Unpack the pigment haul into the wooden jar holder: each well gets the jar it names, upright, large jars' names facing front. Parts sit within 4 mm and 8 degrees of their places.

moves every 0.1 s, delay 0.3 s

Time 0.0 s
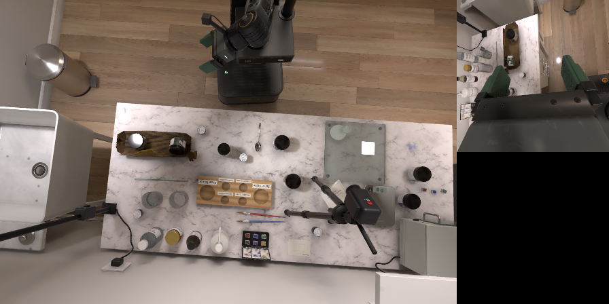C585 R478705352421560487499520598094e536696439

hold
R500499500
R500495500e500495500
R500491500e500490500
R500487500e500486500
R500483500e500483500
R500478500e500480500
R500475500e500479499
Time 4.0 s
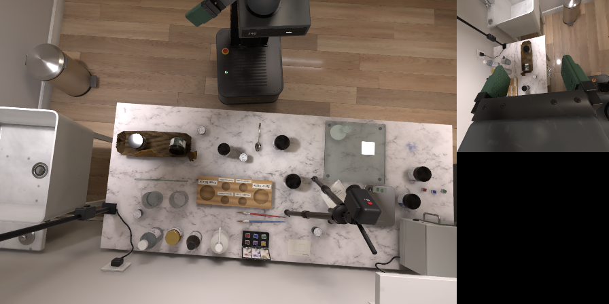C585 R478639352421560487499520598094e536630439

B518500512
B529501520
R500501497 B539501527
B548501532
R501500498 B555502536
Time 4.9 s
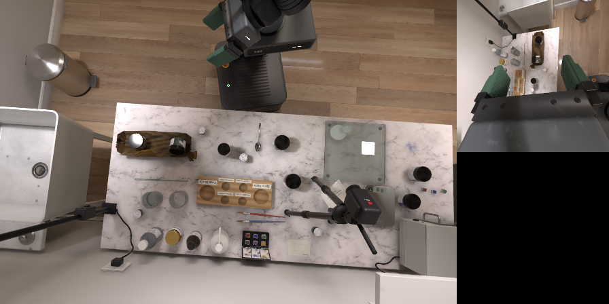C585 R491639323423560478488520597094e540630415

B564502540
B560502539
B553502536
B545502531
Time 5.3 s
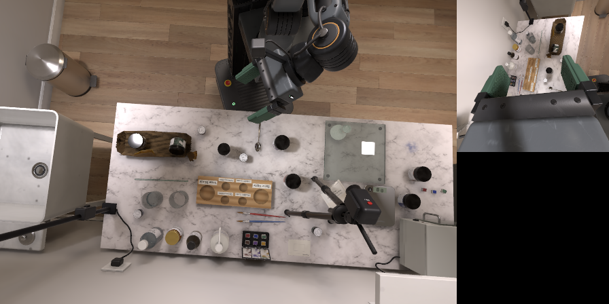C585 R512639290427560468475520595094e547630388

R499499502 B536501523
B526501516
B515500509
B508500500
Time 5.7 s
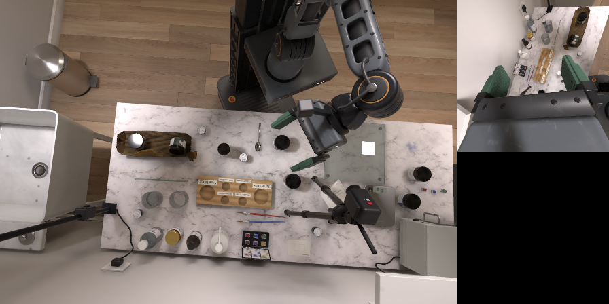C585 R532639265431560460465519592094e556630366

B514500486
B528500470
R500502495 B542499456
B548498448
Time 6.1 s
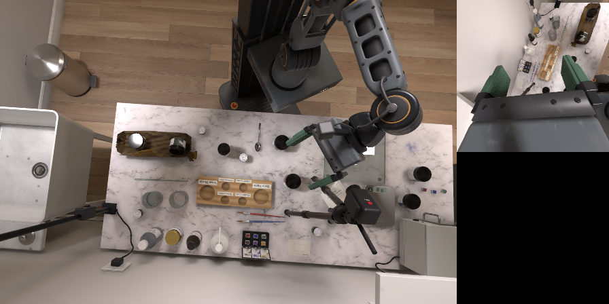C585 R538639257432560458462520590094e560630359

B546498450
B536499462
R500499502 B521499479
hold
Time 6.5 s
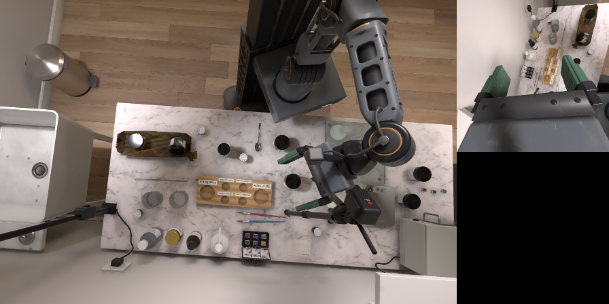C585 R531639244428560466472520594094e564630344

hold
R501499502
hold
hold
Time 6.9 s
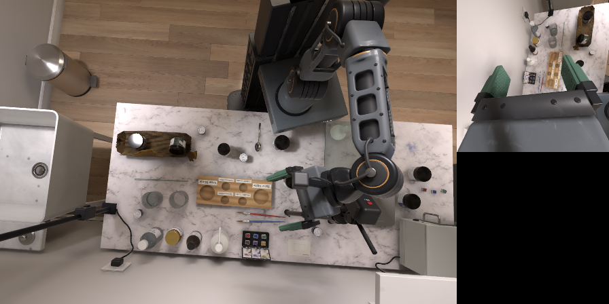C585 R525639237425560472480519596094e566630333

hold
hold
R500500499
hold
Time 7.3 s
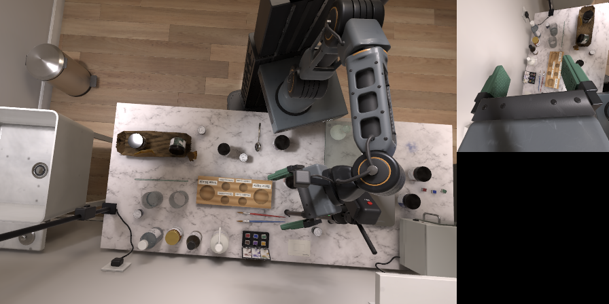C585 R526639237425560472480520596094e566630334

hold
R491510502502504499494
R482521504504508498500
R473530504506512497500
R469535505506515496500
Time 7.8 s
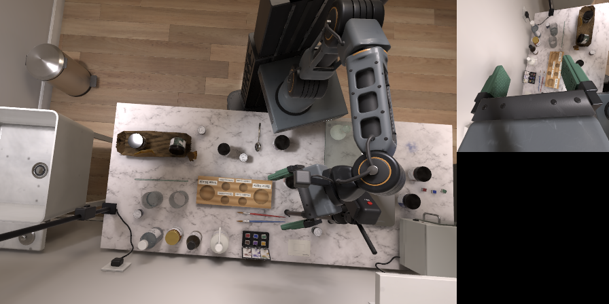C585 R526639237426560472479520596094e566630334

R466538505506517496500
R465538506505517496500
R465538507504518496500
R466538507503518496500
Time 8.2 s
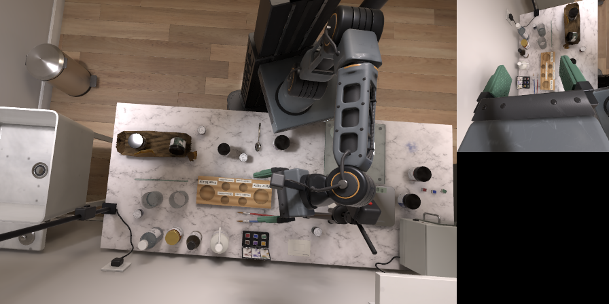C585 R515651239425565489497513599088e565630328

R466538507502518497500
R466538509502518497500
R466539511502518497500
R466540513502518498500
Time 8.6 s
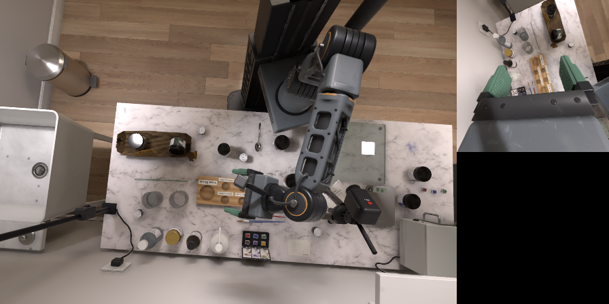C585 R500668242430570513524506597088e561632316

R466540514502518499500
R466541514502518499500
R466541513501518498500
R467541512500518498500
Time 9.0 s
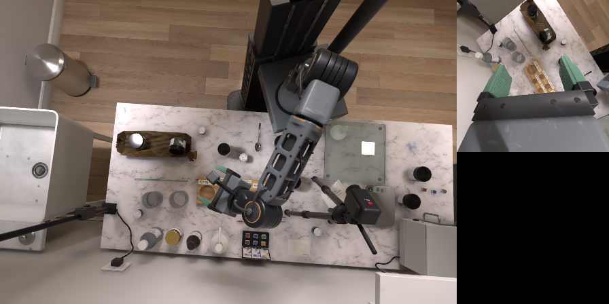C585 R485685247439572534550501587088e553636305

R467540512499518498500
R467541512499518498500
R468542513499518498500
R470543514498518498500
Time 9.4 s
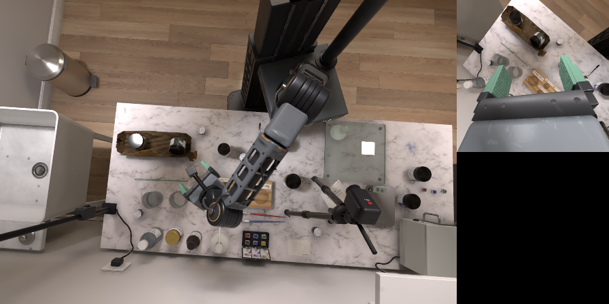C585 R470703252453572550572498570088e540644295

R472544516497517498500
R473544517497517498500
R476545519498517498500
R478545521498517498500
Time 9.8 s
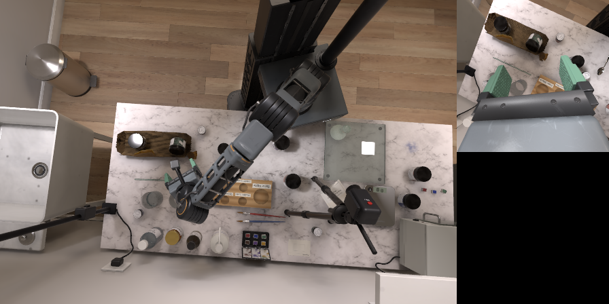C585 R456721258471575560588496547088e525658288

R481546522497516498500
R484546523497515498500
R488544523498514498500
R491541521499512499500
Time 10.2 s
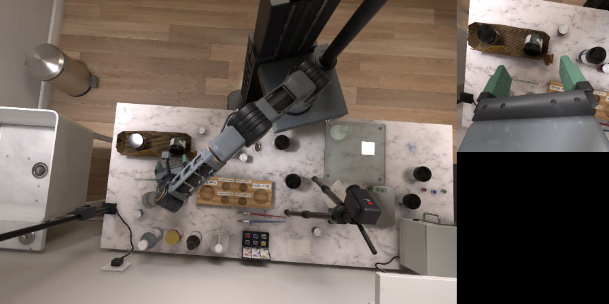C585 R446741266490577563597495522088e512674287

R495535517499507500500
R499527512499503500500
R501515506
hold
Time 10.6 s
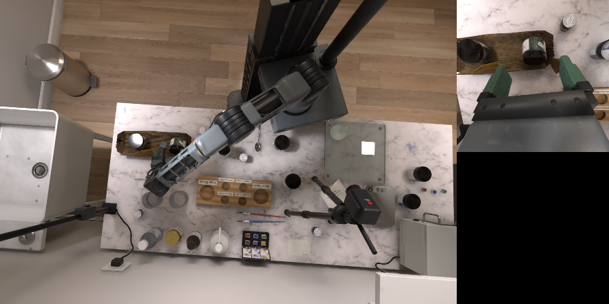C585 R440760276506579561600492501088e503689290

hold
hold
hold
R501510503
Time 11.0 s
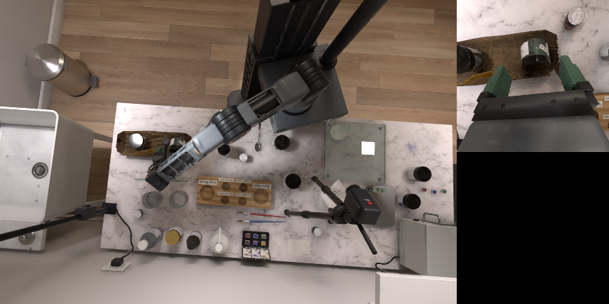C585 R440768279507580560600492498088e501693291

R503521506500501500500
R503528508
R503528509
R503523508
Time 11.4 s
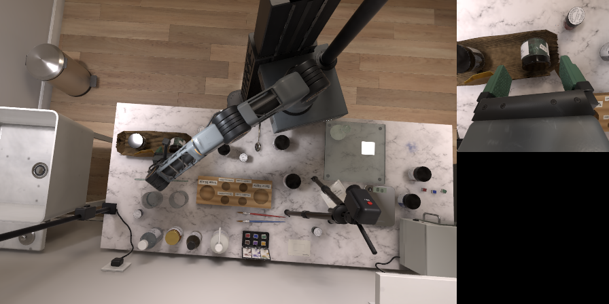C585 R440769280507580560600492499088e501693291

R502516505
R501508502
R500503501
hold
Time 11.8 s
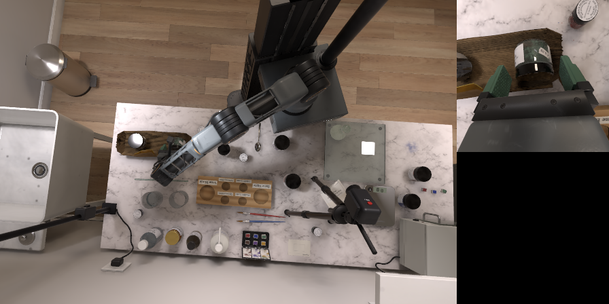C585 R441780283508580560600492498088e499698292

hold
R500500500500500500470
hold
hold
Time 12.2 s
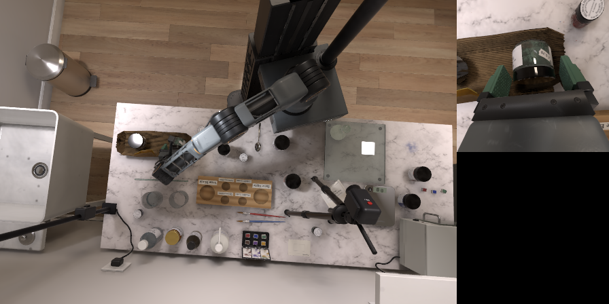C585 R441783284508580560600492498088e499699292

hold
hold
hold
hold
hold
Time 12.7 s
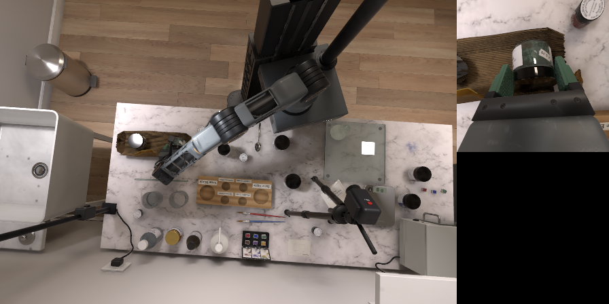C585 R441783284508580560600492498068e499699292

hold
hold
hold
hold
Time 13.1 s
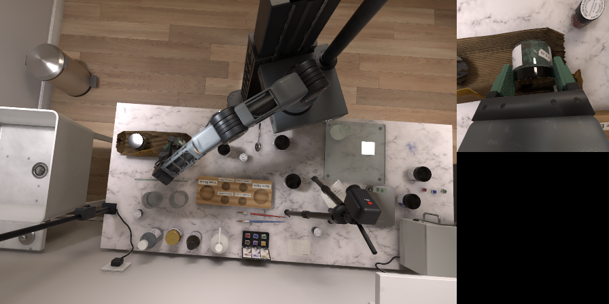C585 R441783284508580560600492498067e499699292

hold
hold
hold
hold
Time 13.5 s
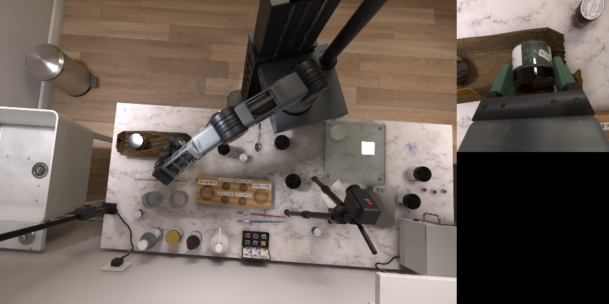C585 R441783284508580560600492498067e499699292

hold
hold
hold
hold
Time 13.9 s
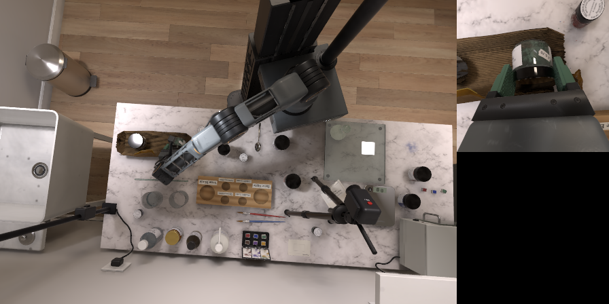C585 R441783284508580560600492498067e499699292

hold
hold
hold
hold
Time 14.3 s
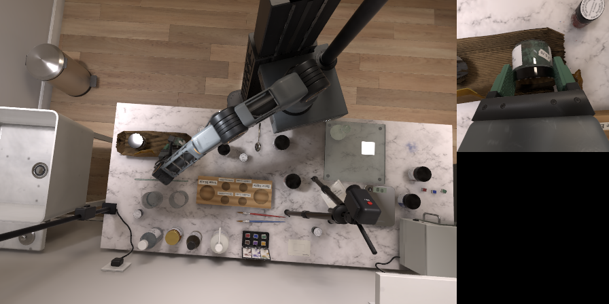C585 R441783284508580560600492498067e499699292

hold
hold
hold
hold
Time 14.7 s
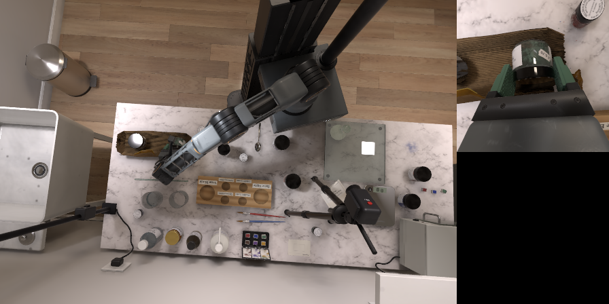C585 R441783284508580560600492498067e499699292

hold
hold
hold
hold
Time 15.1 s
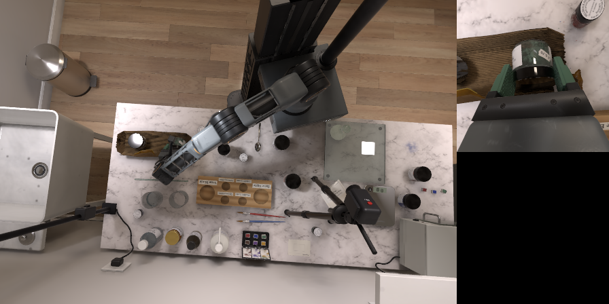C585 R441783284508580560600492498067e499699292

hold
hold
hold
hold
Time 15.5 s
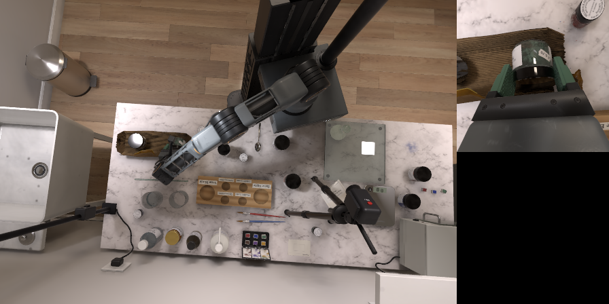C585 R441783284508580560600492498067e499699292

hold
hold
hold
hold
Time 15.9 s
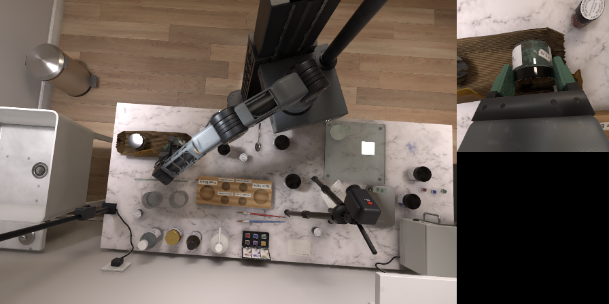C585 R441783284508580560600492498067e499699292

hold
hold
hold
hold
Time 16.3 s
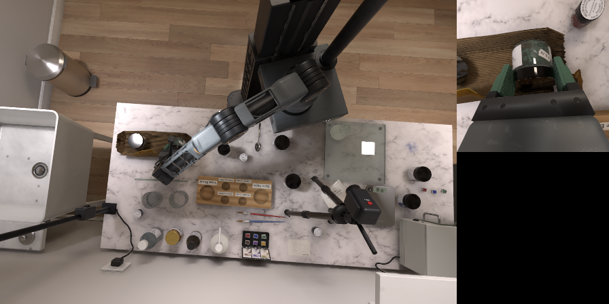C585 R441783284508580560600492498067e499699292

hold
hold
hold
hold
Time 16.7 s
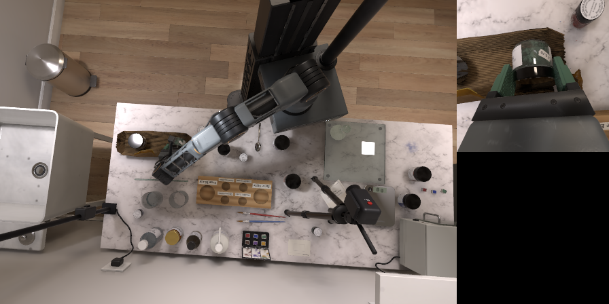C585 R441783284508580560600492498067e499699292

hold
hold
hold
R501487498500501501500
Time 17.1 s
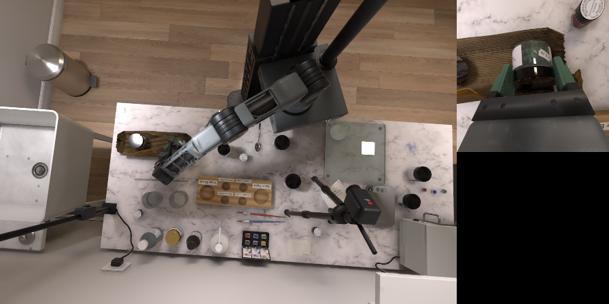C585 R441783284508580560600492498067e499699292

R503474496499502502500
R507469490498505507500
R512472485497508512500
R516477482496510514500
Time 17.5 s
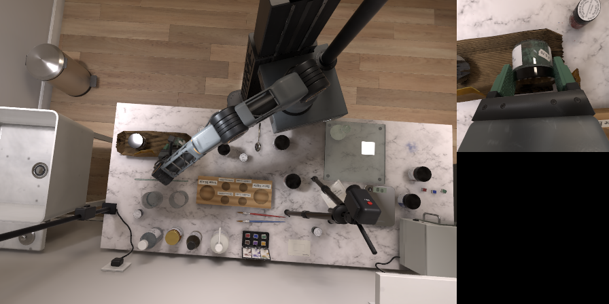C585 R441779283508580560600493497067e499697292

R519482482495511513500
R520487482494511513500
R521489482494511513500
R523490482494511513500
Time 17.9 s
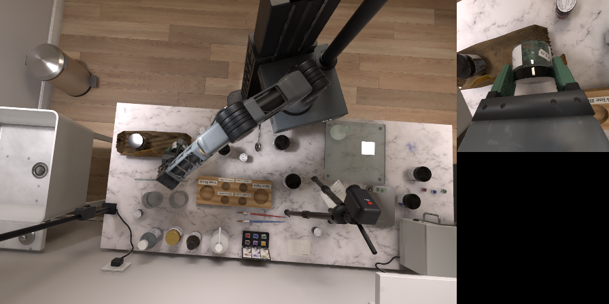C585 R447769277500584555598510484067e505682291

R525491482493511513500
R527492482493511512500
R528493482493511512500
R529495481492511512500
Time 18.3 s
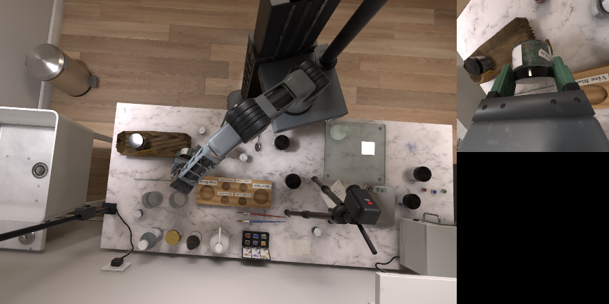C585 R457764269491588547590527467067e512670289

R532497479491510512500
R535498477491510512500
R537500475490510512500
R539501475489509511500
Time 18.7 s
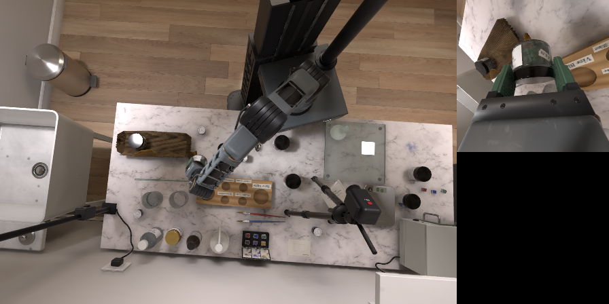C585 R469762261482590539577538449067e521661288

R540501475488508511500
R541500475487508510500
R542500476487508509500
R542499479487509508500
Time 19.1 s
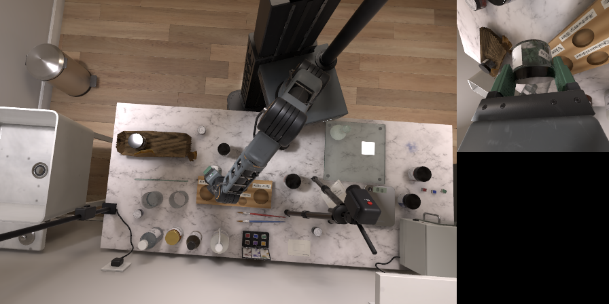C585 R486762251470591528562541433067e532655285

R541499481486509507500
R540501482485509506500
R538503483486509505500
R537505484486509504500
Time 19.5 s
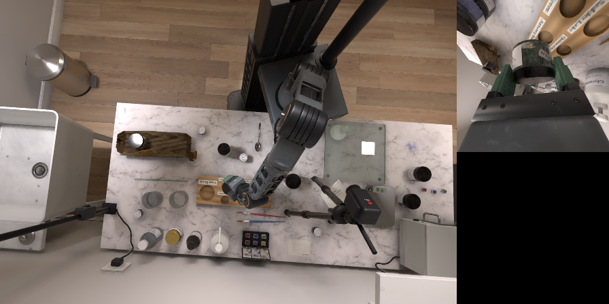C585 R504762241460590515547534418067e543651283

R536509484486509503500
R535513485487509502500
R533516485488508502500
R528519487490507501500
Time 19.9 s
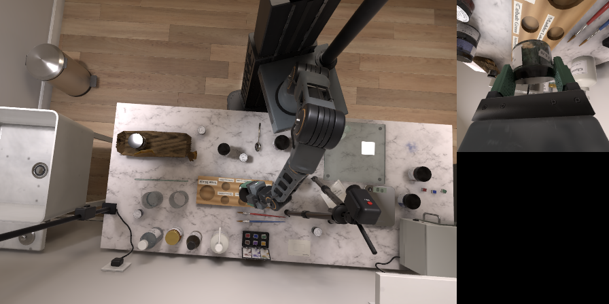C585 R520764234454589501533519407067e553650281

R522521490492505500500
R513522495495503500500
R506519498
R502511500499501500500
